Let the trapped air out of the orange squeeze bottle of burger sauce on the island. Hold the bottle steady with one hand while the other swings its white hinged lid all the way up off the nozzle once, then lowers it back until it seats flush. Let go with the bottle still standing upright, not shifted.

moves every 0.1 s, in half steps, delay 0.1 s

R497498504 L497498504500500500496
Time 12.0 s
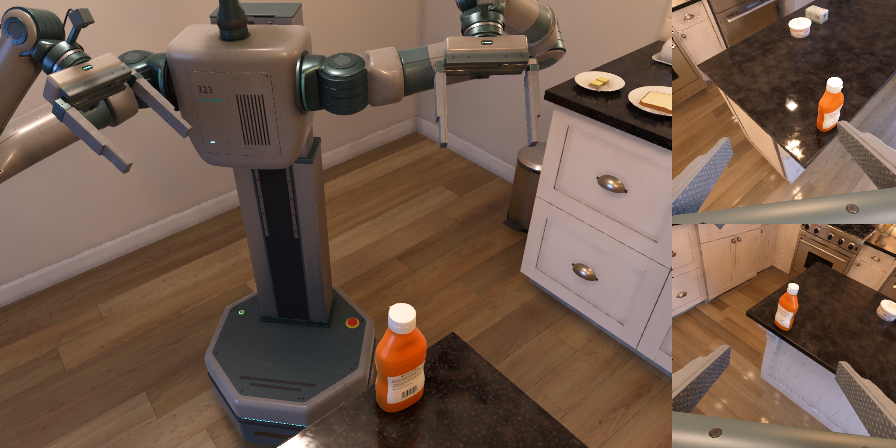C538 R422607442570559460456491411128e317628467 L552612442495564424400499505126e602613549

R510506500 L491500495502498500500
R531520493498504498500 L479502479504496501495
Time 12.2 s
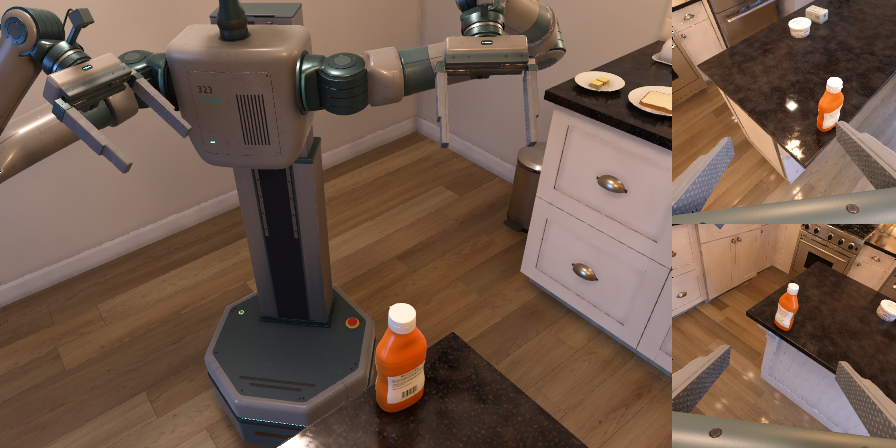C538 R423607442570559459456491411128e318628467 L552612441496565424400499505119e602612548

R560538481499506496500 L462508460506494501500
R581554472497508495500 L450512442508492501496
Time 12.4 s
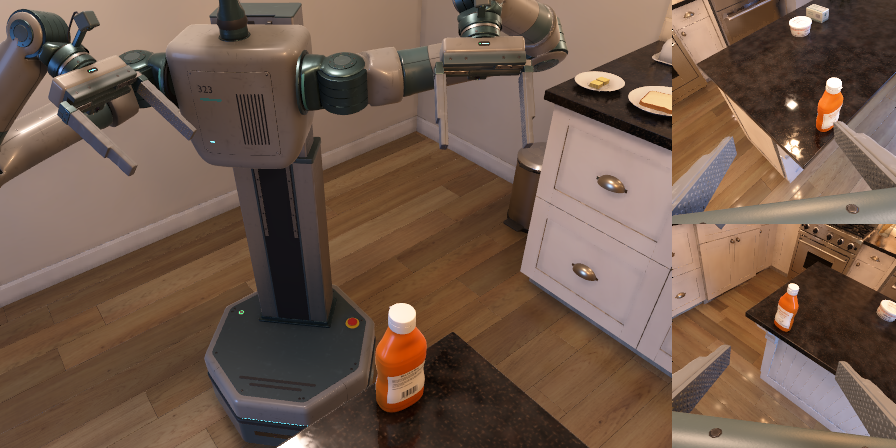C538 R428611440569558458454491412128e320630466 L549612438497566425400499503115e603612541

R592560467497510493500 L443516433510490501500
R592560469497510493500 L441516432510488501500
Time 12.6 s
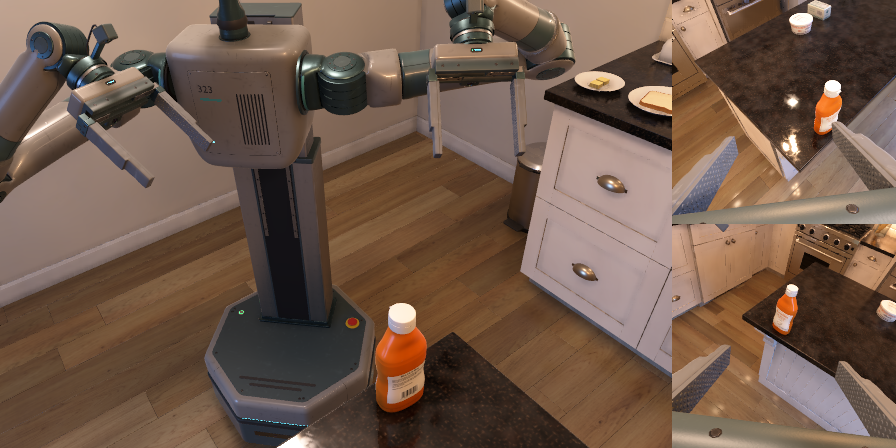C538 R436616437569557455451491413128e326633463 L544614432498569427400498500115e603613527

R591560471497510493500 L441516434512488504496
R594560470497510493500 L439516436512488504500
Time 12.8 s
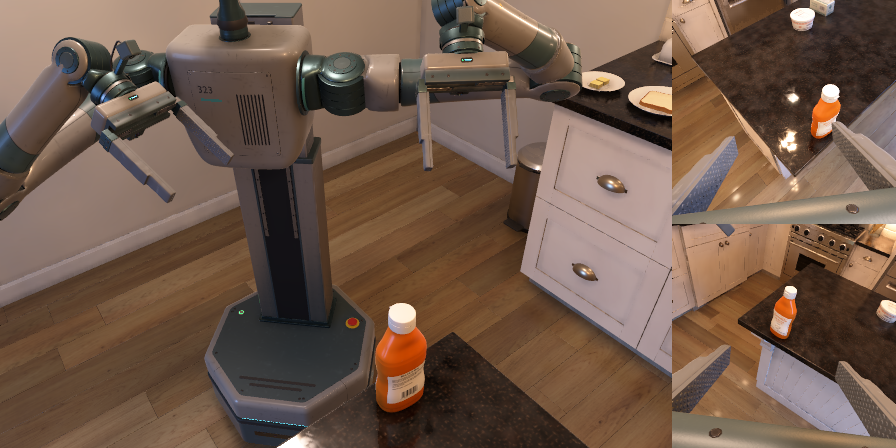C538 R444621434569556453449492415128e332637460 L540616426500571429400497497111e600619508

R600562467495512493500 L437518434514486502495
R602566465495512491500e562538479 L436520432514484500500e431502352
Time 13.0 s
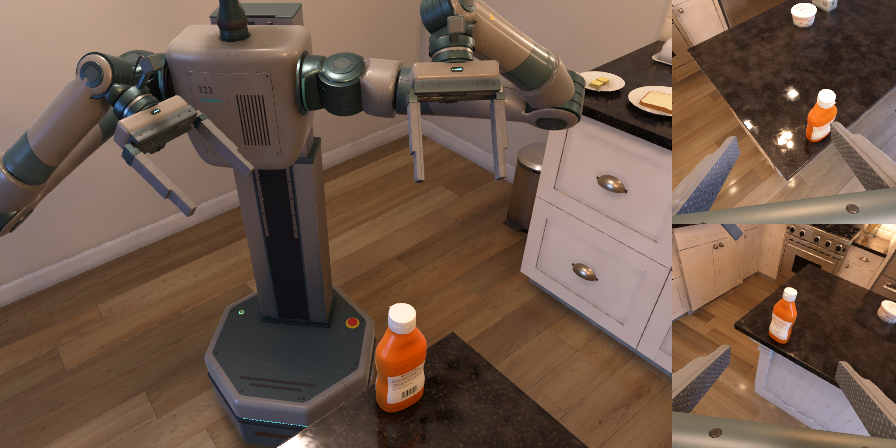C538 R450625432568555451446492416128e339641457 L536617422501573432400496494106e594624491

R603566463495514491500e594566482 L434522429514484500496e436478385
R601566461495514491500 L436522430514484500500e441462410
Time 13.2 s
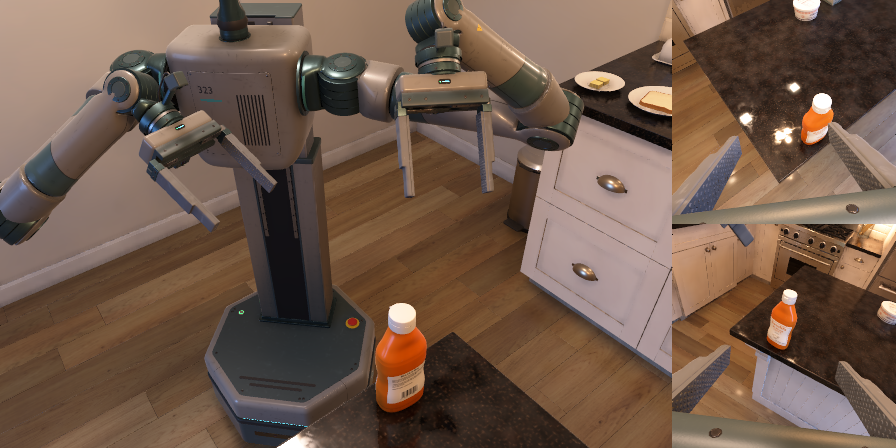C538 R459631428568552448443492418128e345644456 L531619415504576435401496489102e589622480

R603566461495516491500 L436526432516484502495e440466416
R604566457495516491500 L438530430518482503500e443462425
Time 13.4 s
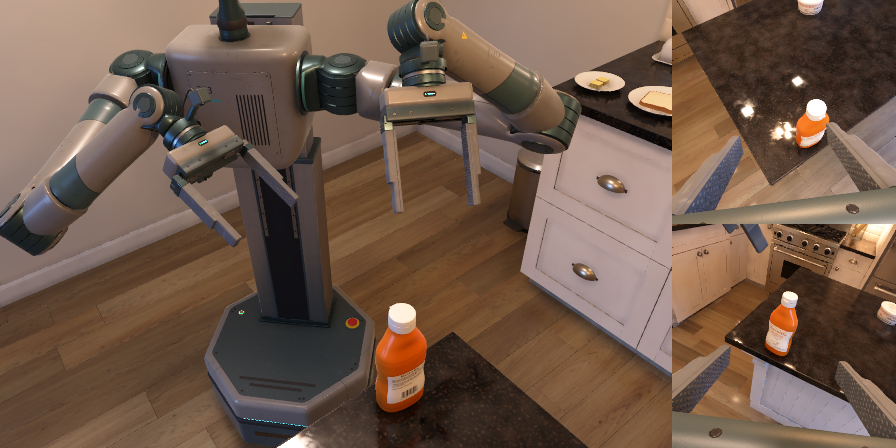C538 R468636425567550445440493421128e354651455 L526621410507579439401496484097e584619473

R604566455496518489500 L440534430520480503496e444462431
R600566452496518489500 L443538435522478503500e443460437
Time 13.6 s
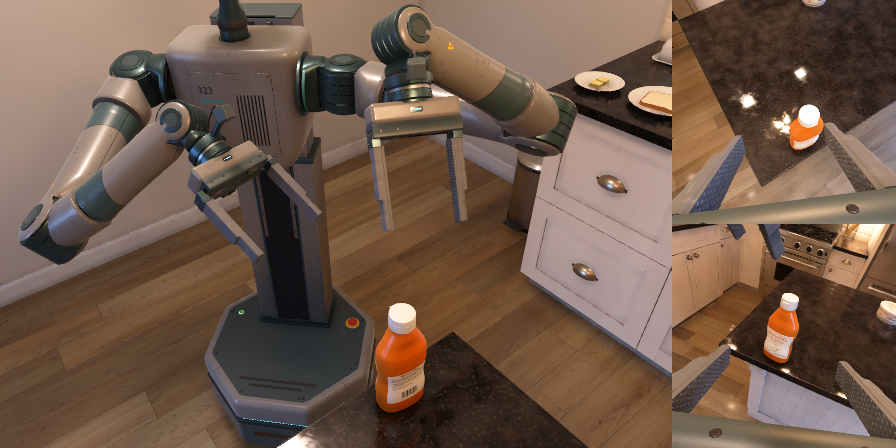C538 R479643420565547440435494424128e362656455 L520625402510584446403497477093e579616467

R601564451494520487500 L448540442521476505496e442460443
R597562446492522487500 L457544451523476506500e449466452
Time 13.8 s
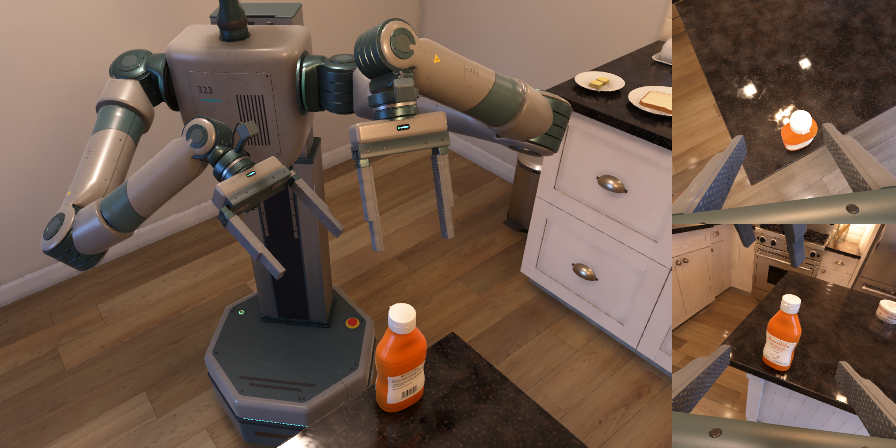C538 R487649416563545436431495428128e370661455 L516629397512587453405497470089e574613462

R591558445492522487500 L466542460521476505495e455470461
R574546453494520489500e573534515 L478536474517480505500e468478473
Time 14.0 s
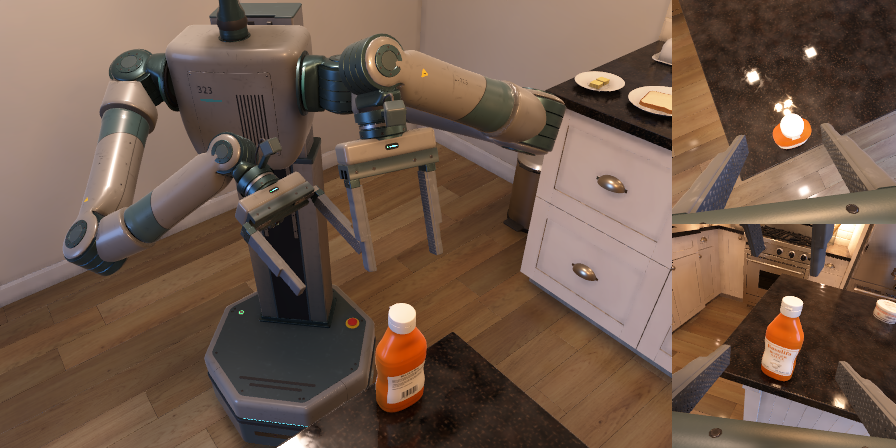C538 R493653412561542433427496432128e378666457 L514632394514590458406498465084e570610458

R556534462494518489500e532466487 L486528486514486502500e478484483
R541524468496516489500e498382457 L491520495510488501496e485486490
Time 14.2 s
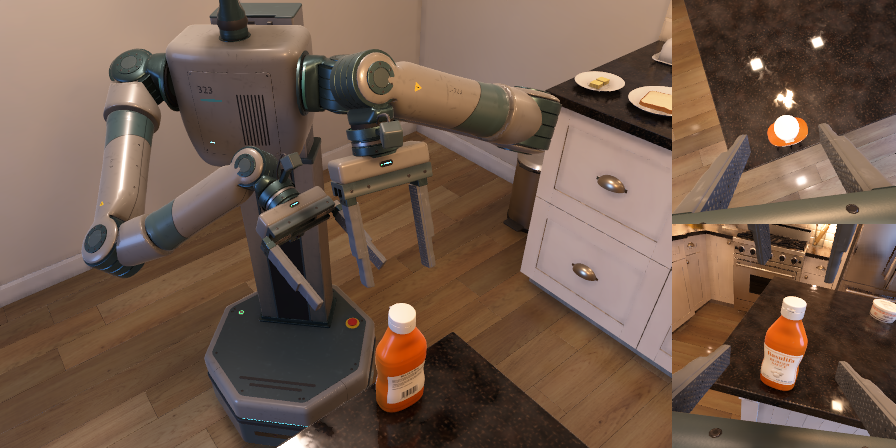C538 R500657408558538428423498437128e383666457 L512635392515592464408499460080e568608457

R531518470495514491500e488318444 L494518497510490501500e489488492
R519516468497514491500e499292451 L496516499508490503500e491490495
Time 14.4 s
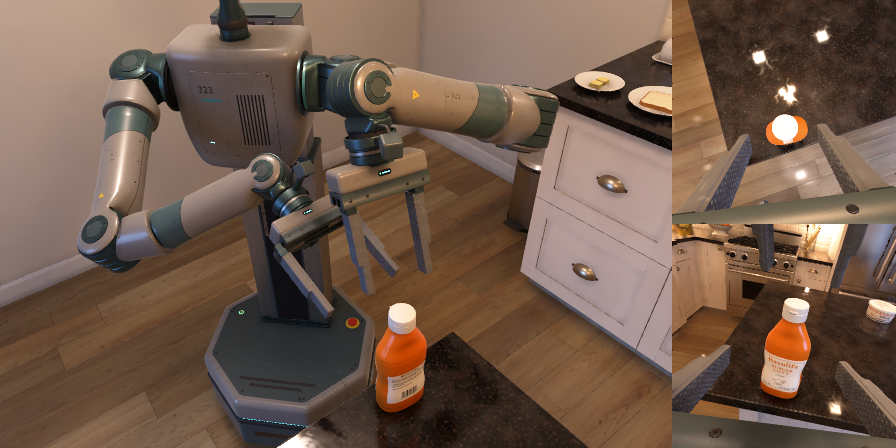C538 R502658407557536426421499439128e382654453 L512636392516593466409500458080e567607456

R508510473e506334471 L498512500506494503500e494494497
R501504482498506498500e506402487
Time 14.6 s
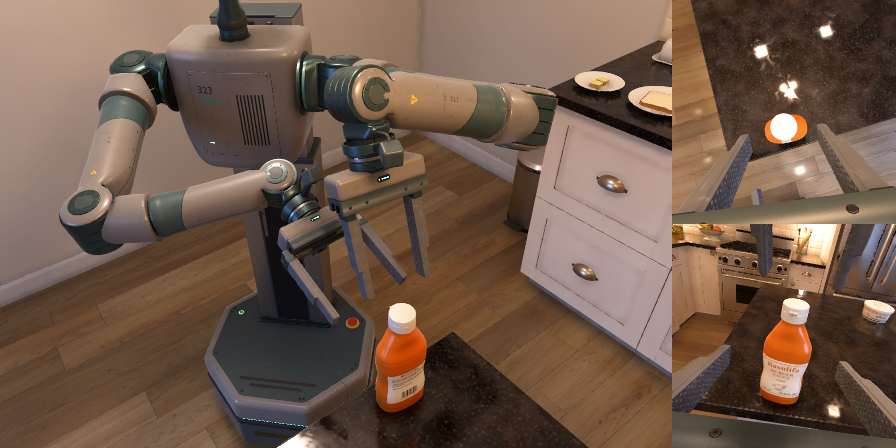C538 R504659404555534423419500442128e382638449 L512638391516594469411500455080e567606456

Re501456496
hold
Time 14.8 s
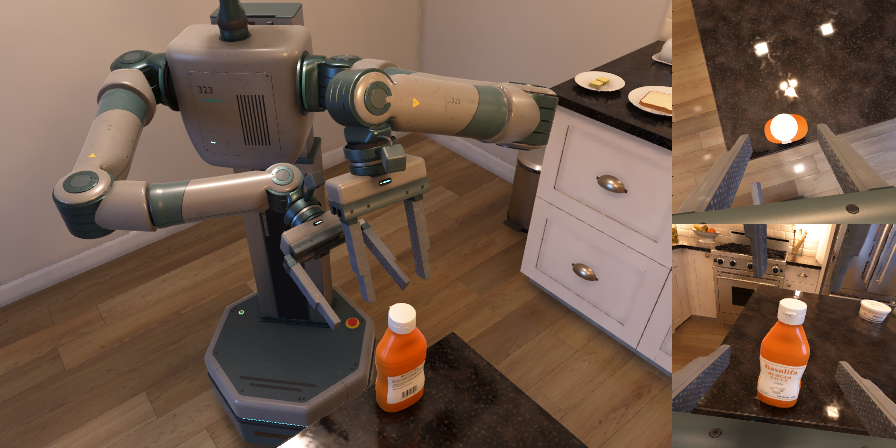C538 R504660403554534423418500443128e383633449 L512638391515594469411500455080e567606456

hold
hold
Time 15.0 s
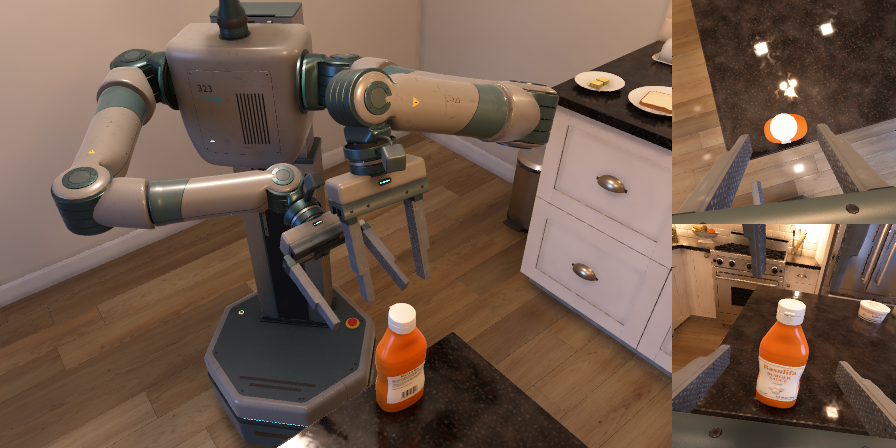C538 R504659403554534423418500443128e383632449 L512638391515594469411500455080e567605456

hold
R497498504
R497496506 L497494506
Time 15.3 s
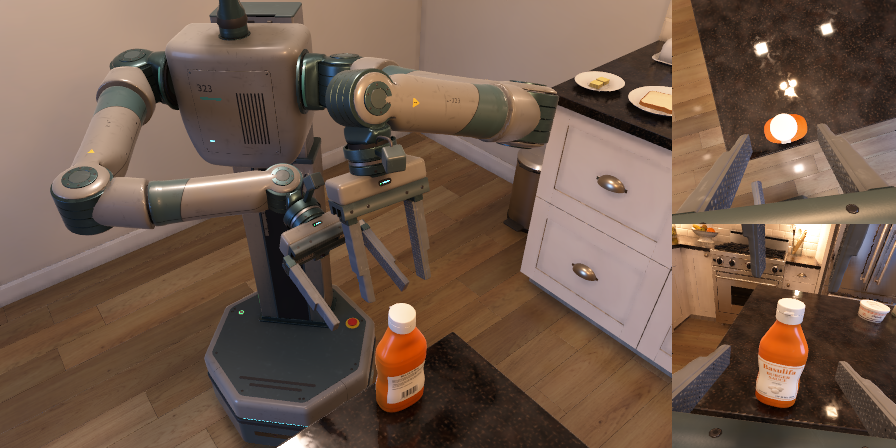C538 R504660403554534423418500443128e383632449 L512638391515594469411500455080e567605456

R497494506
hold
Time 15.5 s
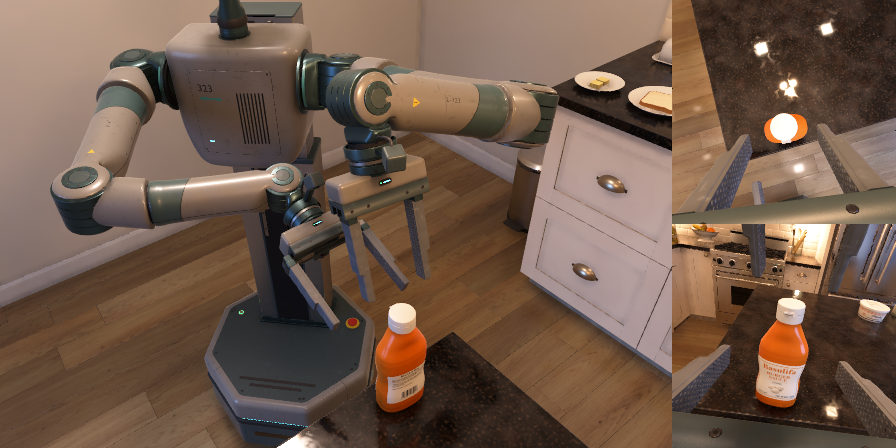C538 R503659403554534423418500443128e383632449 L512638392515594469411500455080e567605456

L497496506
hold
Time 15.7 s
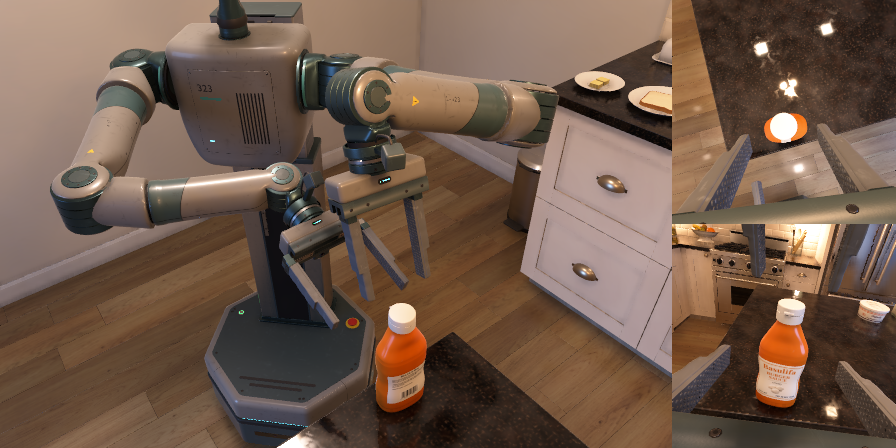C538 R503659403554534423418500443128e383632449 L512638392515594469411500455080e567605456

hold
hold
R513516482e520446499 L500510498500498500495e498496500
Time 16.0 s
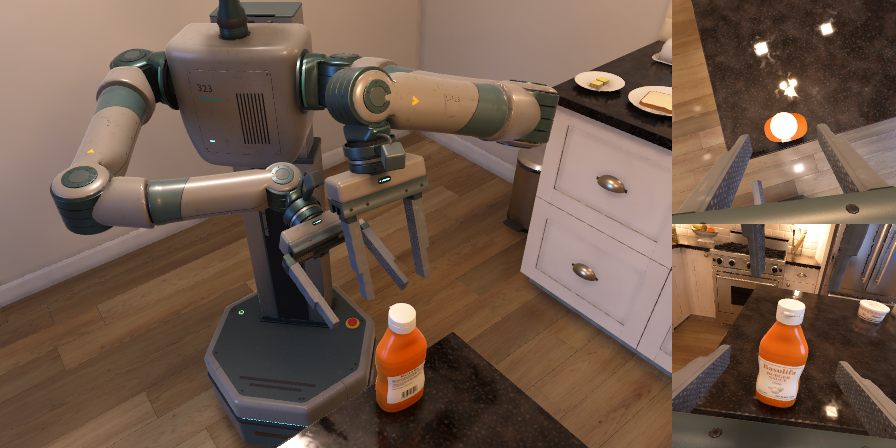C538 R504659403554534423418500443128e383632449 L512638392515594469411500455080e567605456

R528536460500498500500e542410500 L503522494502496498490e500490502
R542548440502498500500e570380507 L505532491
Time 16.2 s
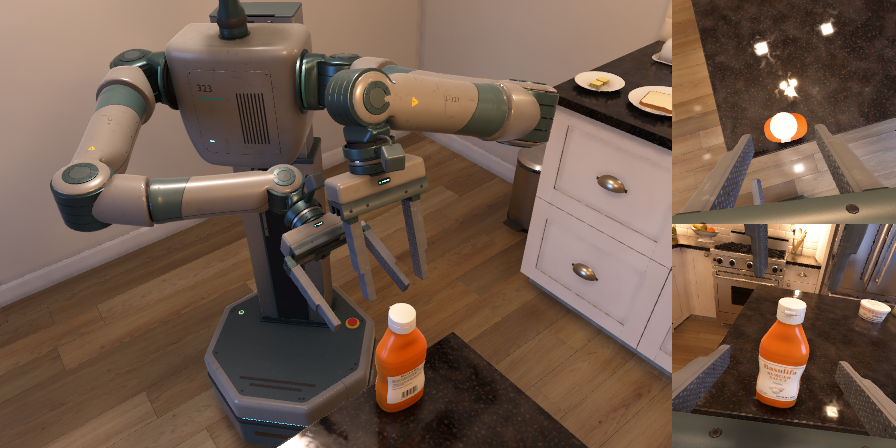C538 R505662400554534423418500443128e385626449 L512639391516594470411500454070e567604457

R549554431502496500500e600370519 L506536489500496500500
R544548424502498500494e592426518 L505536491500496500495
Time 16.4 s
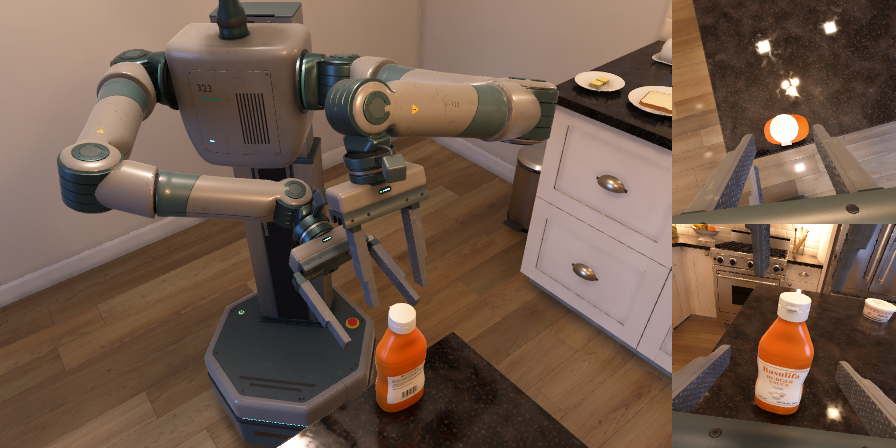C538 R510667395555534424419500442128e392616450 L513642390516594470412501453070e568605457

R539542427e575480515 L503534492
R535534441502500500490e563514512 L503528494500498500495
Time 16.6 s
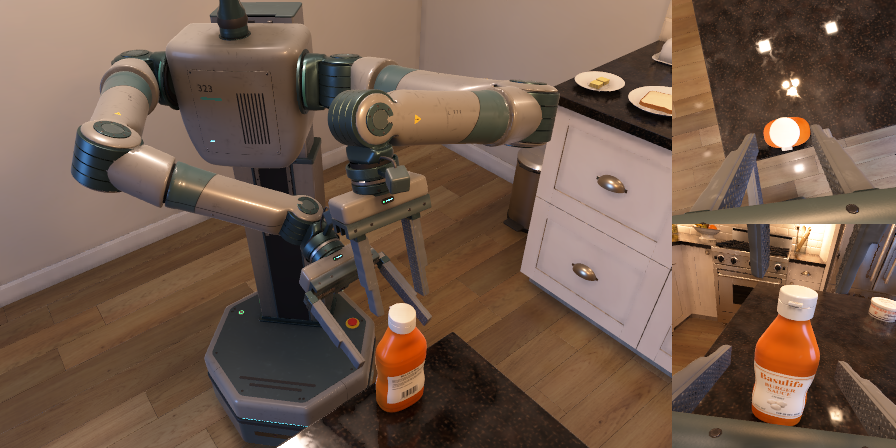C538 R514670388555534424419500441122e399612451 L514645389516594471412501452065e568606457

R531526456e557510513 L499522494
R525516471e545508511 L501514496
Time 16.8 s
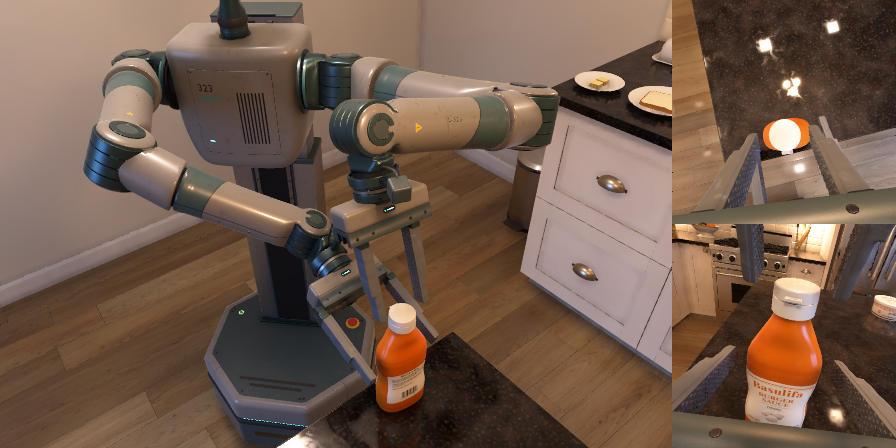C538 R516673384555535424419500441116e404613452 L514648388517594471412501452060e568607457

Re531506507
hold
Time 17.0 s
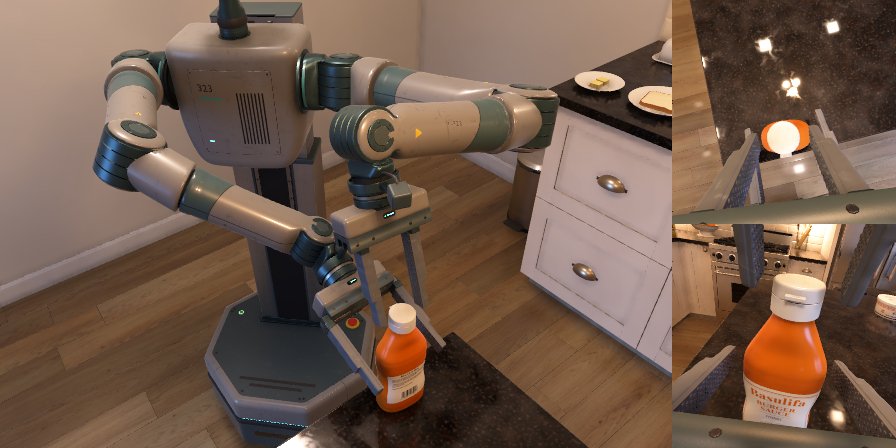C538 R518674382555535424419500441116e406613453 L514649388517594471412500452060e568607457

L497498504
hold
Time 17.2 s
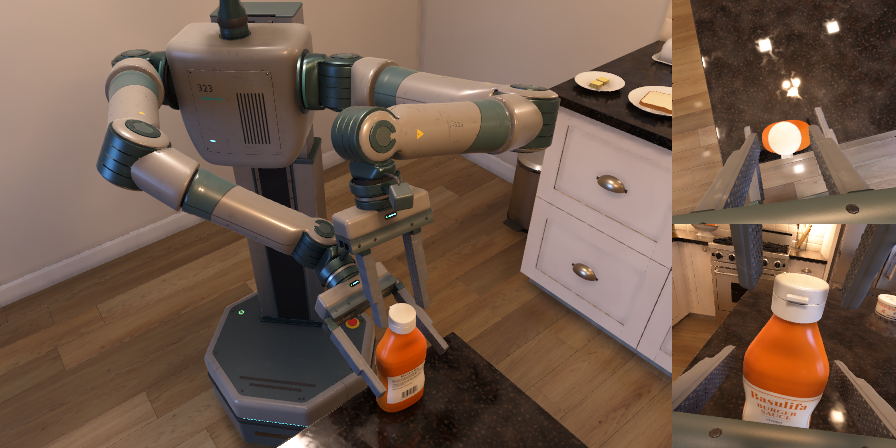C538 R518674382555535424419500441116e407613453 L514649388517594471412500452060e568607457

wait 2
R499498504500500500476 L500498502500502500492
hold
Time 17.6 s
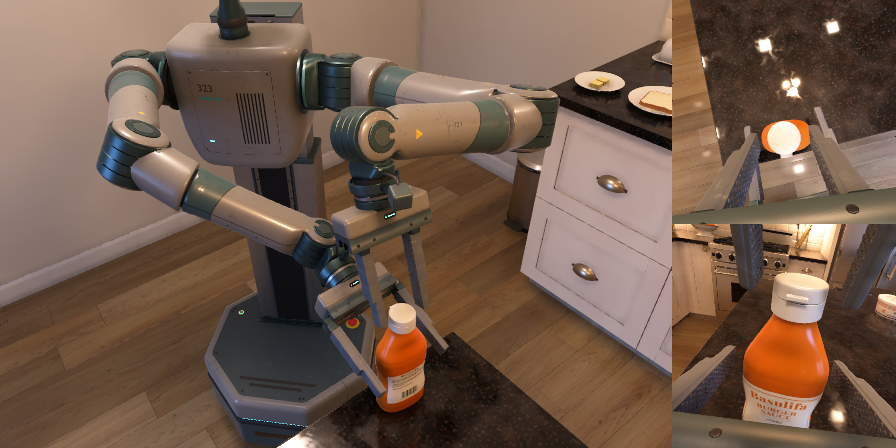C538 R518674382555535424419500441114e407613453 L514649388516594471412500452052e568607457

hold
hold
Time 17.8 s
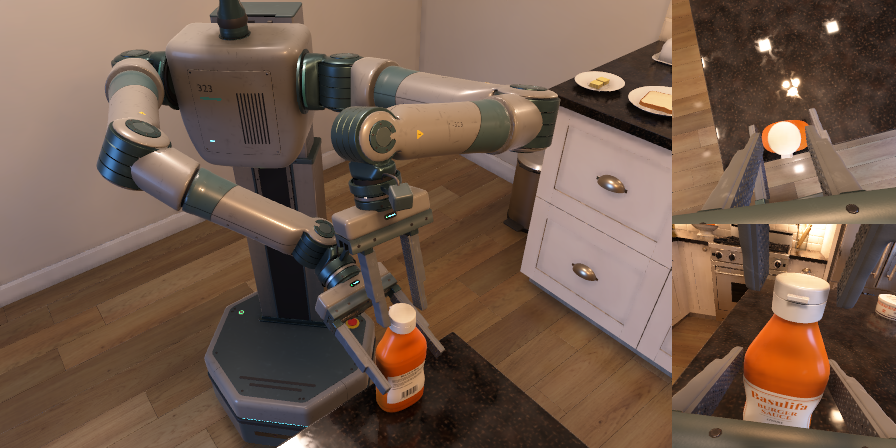C538 R518674382555535424419500441092e407613453 L514649388516594471412500453052e568607457

R500498502500500500482 L497498504500500500483
hold
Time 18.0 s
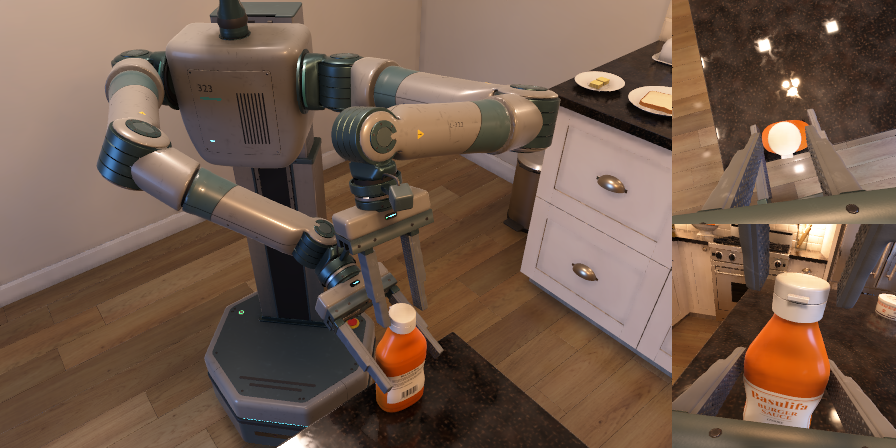C538 R518674382555535424419500441080e407613453 L514649388516594470412500453040e568607457

R499498504
hold
R499498504500500500493 L499498504500500500495
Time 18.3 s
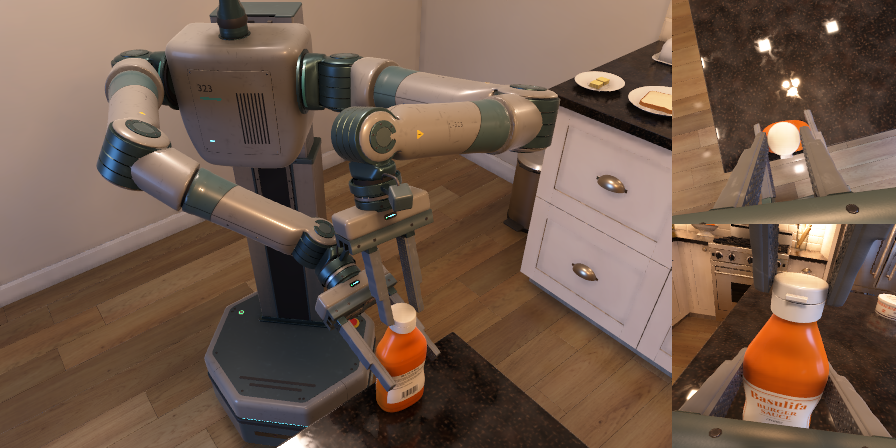C538 R518674382555535424419500441080e407613453 L514649388516594470412500453039e568607457

R499502504500500500504e516494504 L500496502506500503500
R500506502e523486508 L500494502513500508500
Re523486508 L500490500523500512500
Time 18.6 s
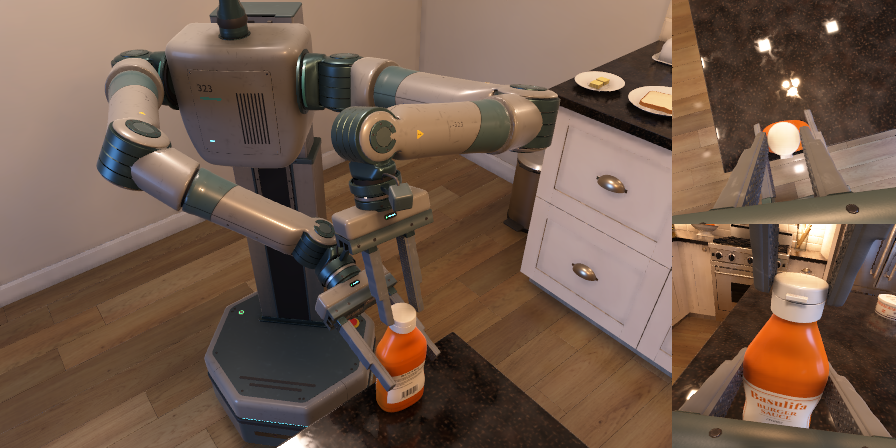C538 R518674382555535424419500441080e408612453 L514649388516595472412500453039e568607457

L500486500526500514500
L500484498528498514500
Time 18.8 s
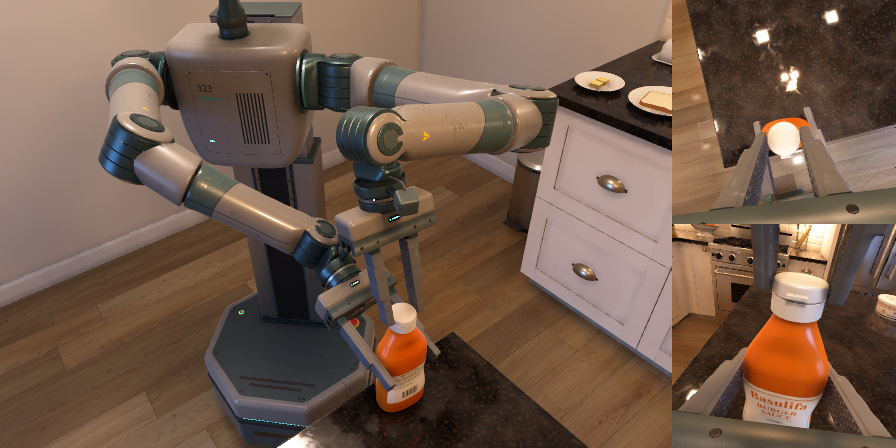C538 R519674382555535424419500441080e409610454 L514649388512597479412500453039e567607456

L501480496524498514500e478484485
L501478494519498509500e479476489
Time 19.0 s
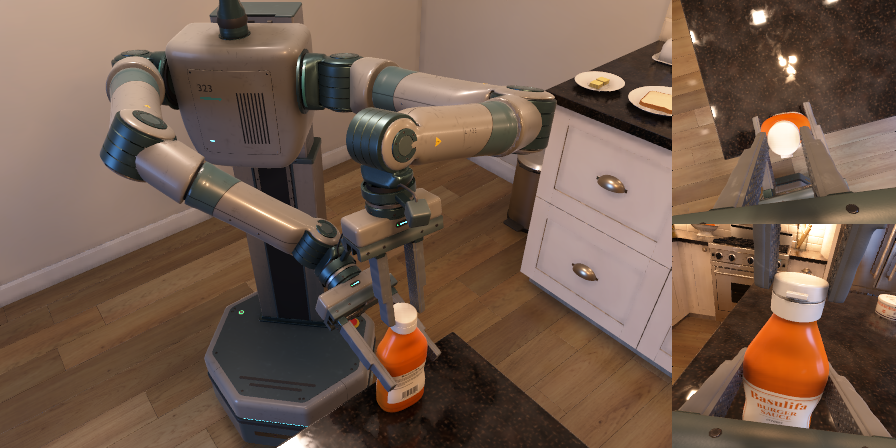C538 R519674381555535424419501441080e409610454 L514648387506599489412500453039e565607454

L503480494511500506500e483474491
hold
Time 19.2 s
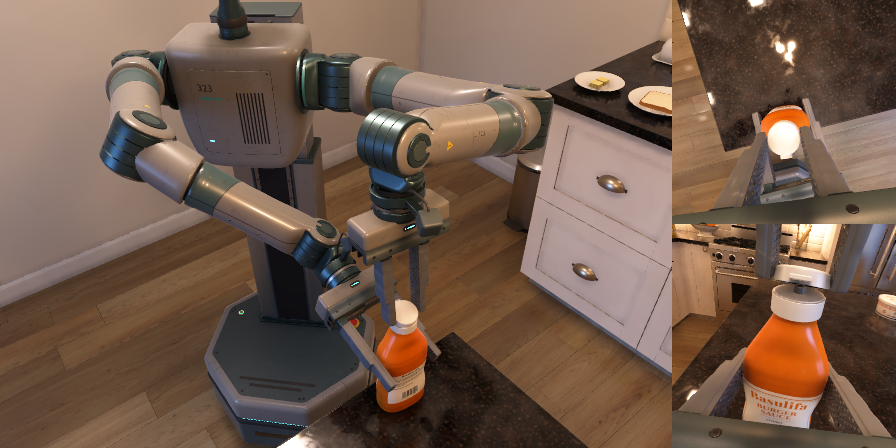C538 R519674382555534424419501441080e409610454 L514647387504600494412501452040e564604454

hold
hold
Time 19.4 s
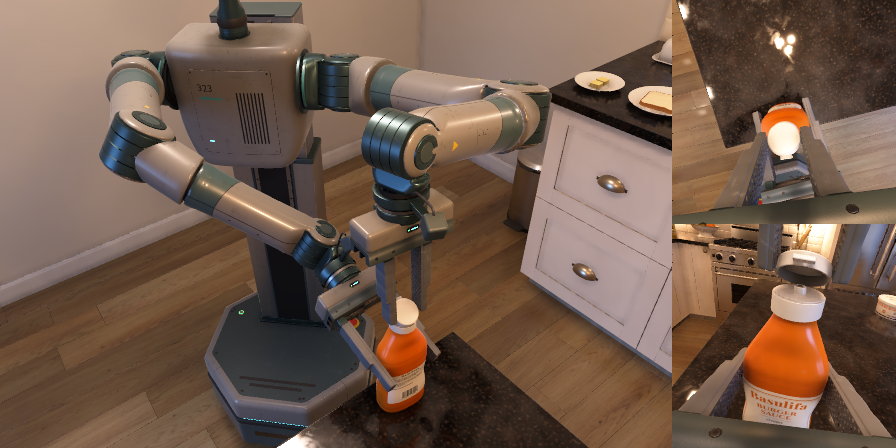C538 R519674382555534424419501441080e409610454 L515646387503600495412500453039e564603454

hold
hold
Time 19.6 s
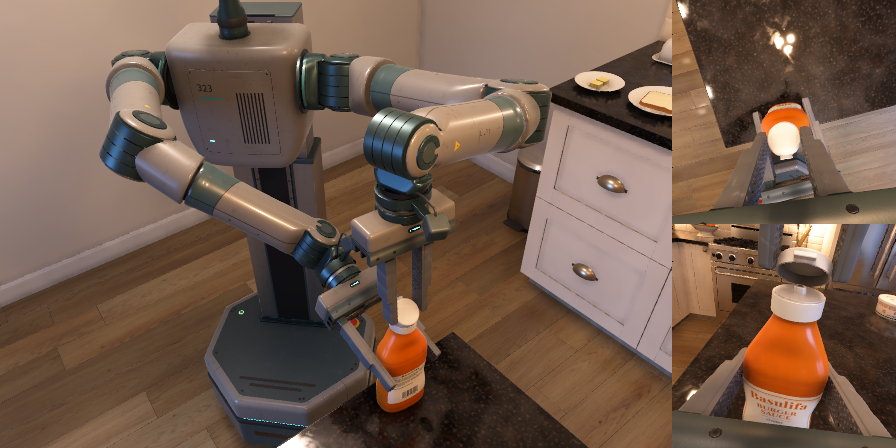C538 R519674382555534424419501441080e409610454 L515646387503600495412500453039e564603454

L503494494504500503506
L506492489509500505500
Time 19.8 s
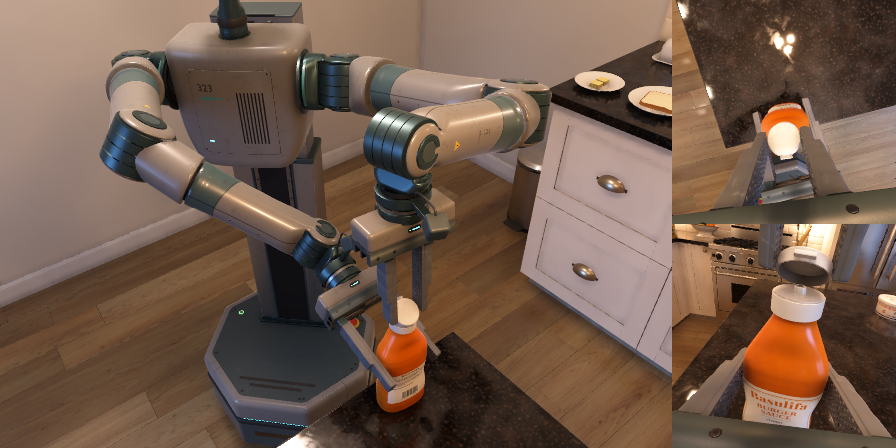C538 R519674382555534424419501441080e409610454 L515646387503600495412500453039e563603453

L509494481513498506500
L512498477515498506500e470488481
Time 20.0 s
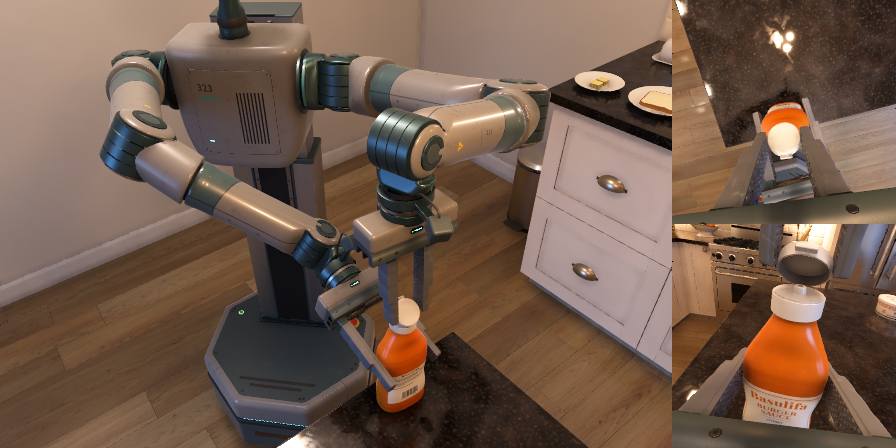C538 R519674381555535424419501441080e410610454 L515645385500600499412500453039e562603452

L514506476515498506500e469488479
L514512476515500506500e468490481
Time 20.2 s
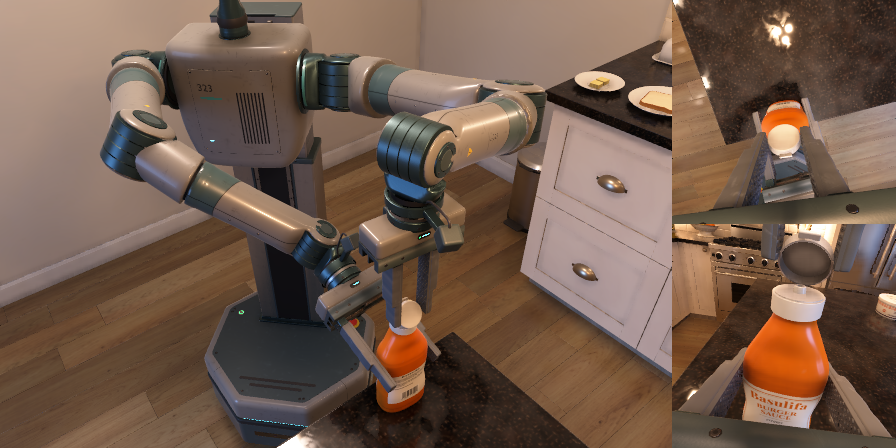C538 R519674381555535424419501441080e410610454 L516645383497600504412500453040e559601451

L513522480515500506506
L509528483513500506500
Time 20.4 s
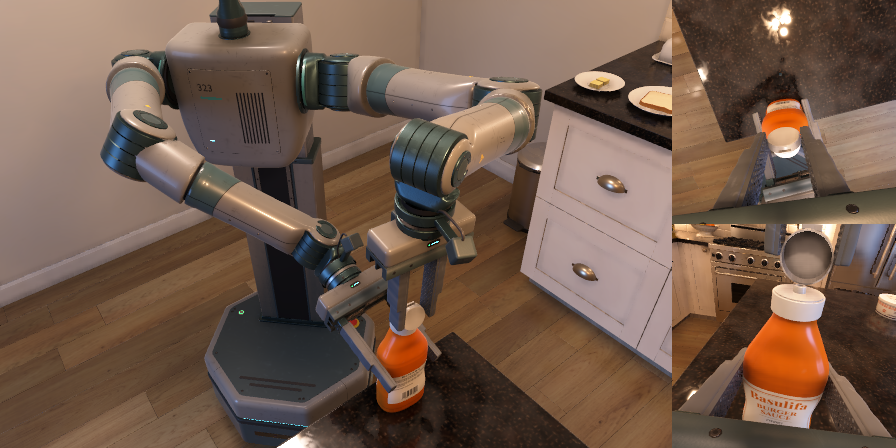C538 R519674381555534424419501441080e409610454 L517645382496600507412500452040e557601449

L506528489513500506500
L503526494511500506500
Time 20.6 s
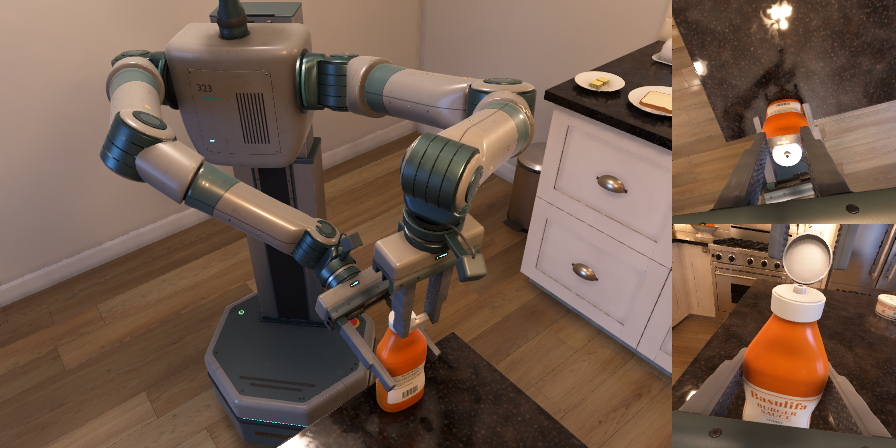C538 R518674382555534424419501441080e409610454 L518647380494599511412500453040e555602448

L500518500508500503500
hold
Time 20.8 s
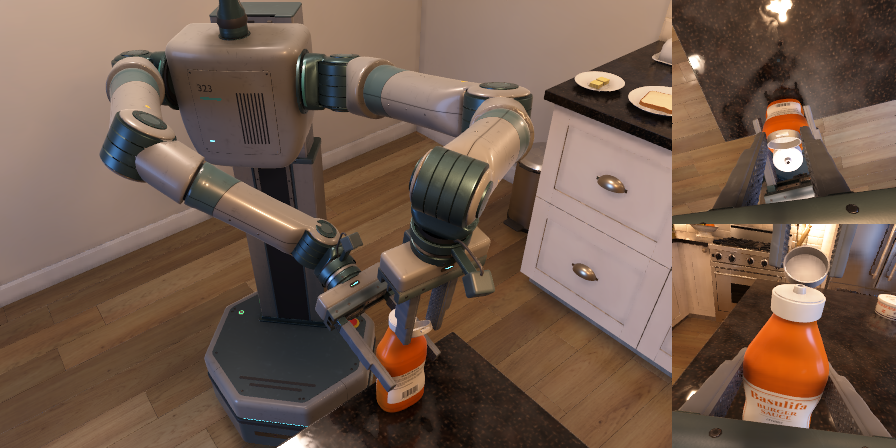C538 R518674382555534424419501441080e409610454 L519649379492599514412500452040e554602447

hold
hold
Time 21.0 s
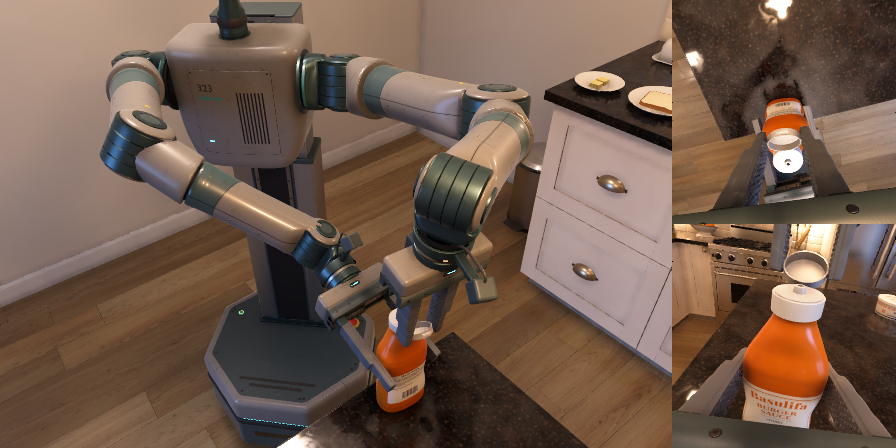C538 R518674382555534424419501441080e409610454 L519649379492599515412500452039e554602447

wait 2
L497502506496500497500
L497494508493500495500
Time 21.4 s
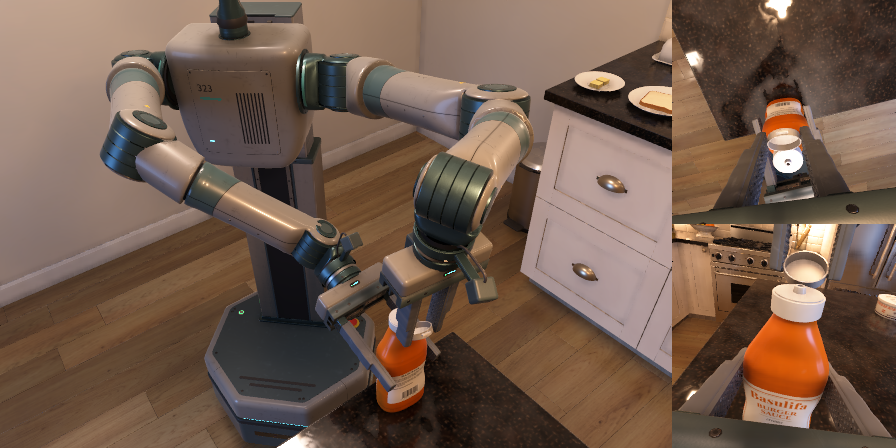C538 R518674382555534424419501441080e409610454 L519649379492599514412500452039e554602447

L494486513489500492500
L491480519485500490500
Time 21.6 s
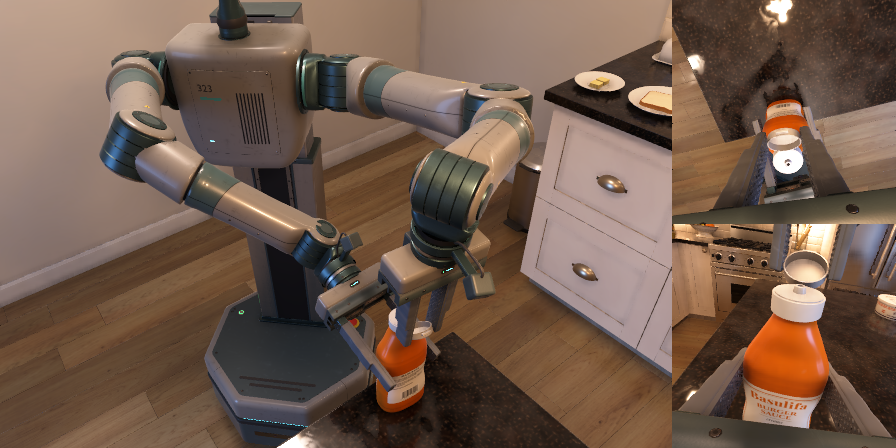C538 R518674382555534424419501441080e409610454 L518648380494599511412500452039e556602448

L486478526485500490500
L483480532483500491500
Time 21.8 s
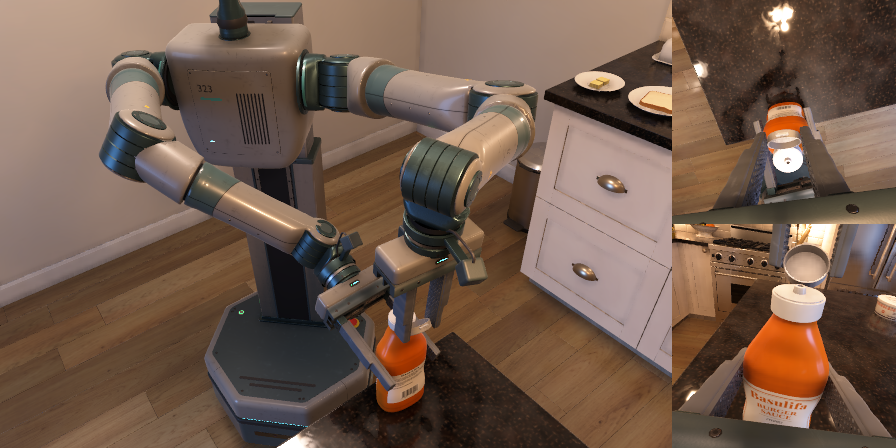C538 R518674382555534424419500441080e409610454 L518646381497600506412500452040e558601450

L483490534485500492500
R500508500 L483500532485500492500
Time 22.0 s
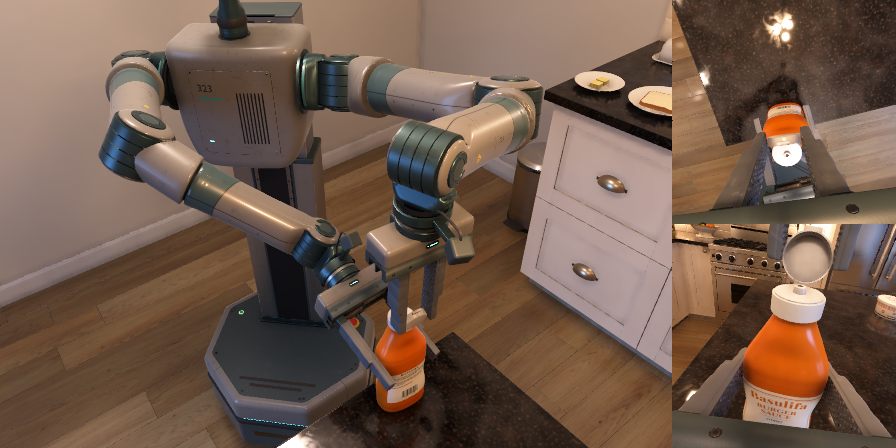C538 R518674382555534424419500441080e409610454 L516645384500600499412500452040e561601452

L484510528487500490500
L486516524487500490500
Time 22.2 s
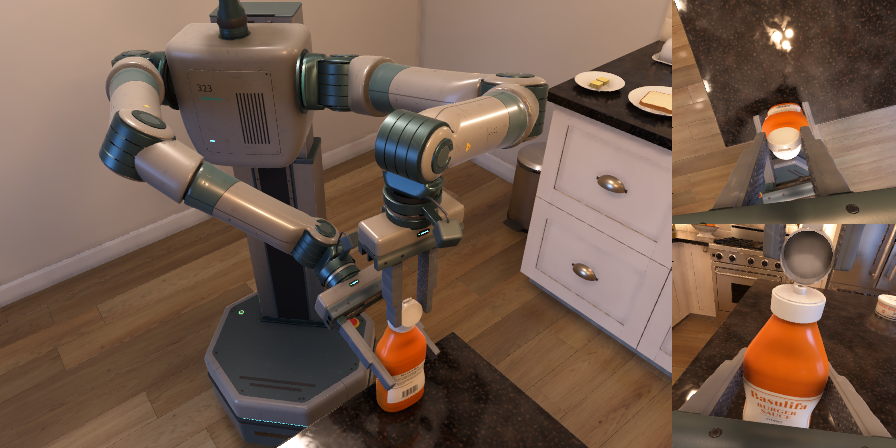C538 R518674382555534424419500441080e409610454 L515645386502600496412500452040e563601454

L489518519489500492500
L492520515491502495500
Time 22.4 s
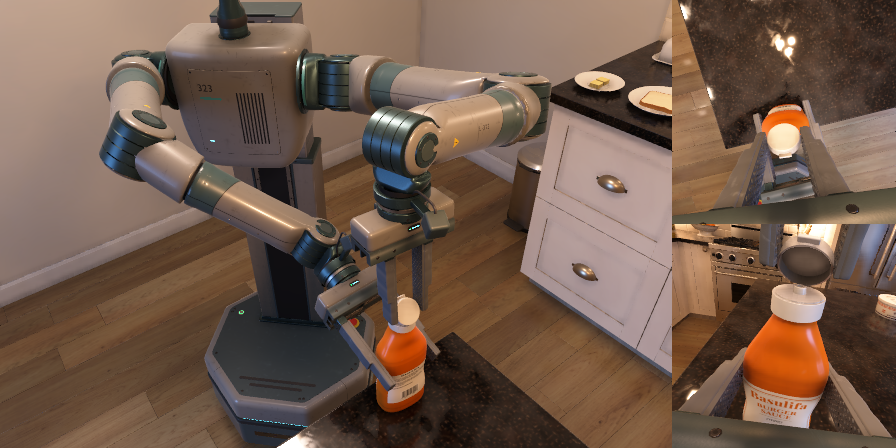C538 R518674382555535424419501441080e409610454 L514647387506599491412500452040e564601455

L494522511492502497500
L497522510
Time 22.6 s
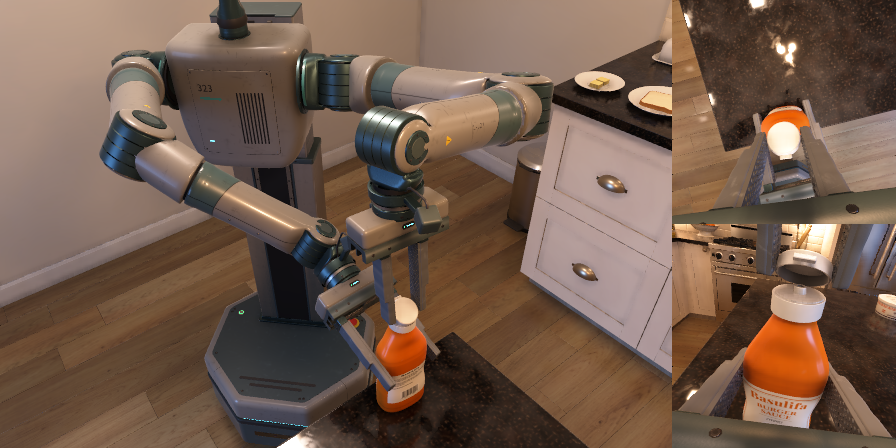C538 R518674382555535424419501441080e409610454 L514648388506599489412500452040e565602456

L497522506
L499522504
